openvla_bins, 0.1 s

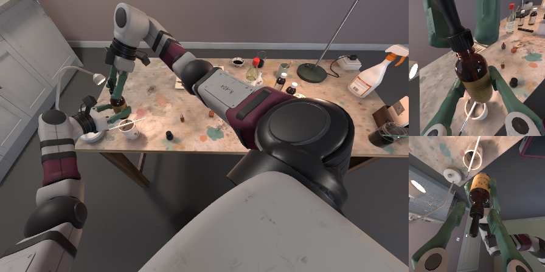R -296 -154 538, -49 71 51, 54 71 -46, 46. L -305 -105 602, 47 -49 73, 85 46 -25, 43. Camera 674, 0 -53 -85

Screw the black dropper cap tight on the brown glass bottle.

128 128 128 138 130 112 117 128 128 128 128 128 128 84
